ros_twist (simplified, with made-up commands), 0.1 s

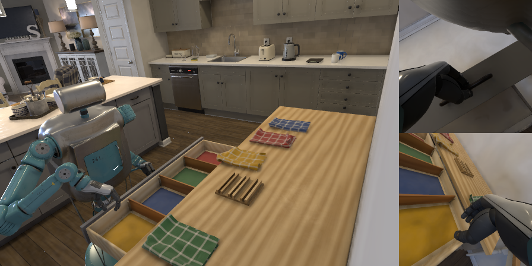R 449 -196 941, 9 0 -100, 83 56 8, 34, tips 15 22 124, 21 71 126, 4 71 125. L 256 197 770, 80 -29 -52, -55 0 -84, 0, tips 16 -42 123, 20 -55 124, 5 -48 123. Base. Camera 1274 -601 1616, -56 71 -43, 81 57 -11

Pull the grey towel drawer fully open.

right_twist: {linear: {x: 0.000, y: 0.000, z: 0.000}, angular: {x: 0.00, y: 0.00, z: 0.00}}
right_gripper: {position: 0.034}
right_thumb: {thumb_x: 0.000, thumb_y: 0.000, thumb_z: 0.000}
right_index: {index_x: 0.000, index_y: 0.000, index_z: 0.000}
right_middle: {middle_x: 0.000, middle_y: 0.000, middle_z: 0.000}
left_twist: {linear: {x: -0.024, y: 0.000, z: 0.005}, angular: {x: 0.00, y: 0.00, z: 0.00}}
left_gripper: {position: 0.000}
left_thumb: {thumb_x: 0.000, thumb_y: 0.000, thumb_z: 0.000}
left_index: {index_x: 0.000, index_y: 0.000, index_z: 0.000}
left_middle: {middle_x: 0.000, middle_y: 0.000, middle_z: 0.000}
cmd_vel: {linear: {x: 0.000, y: 0.000}, angular: {z: 0.00}}
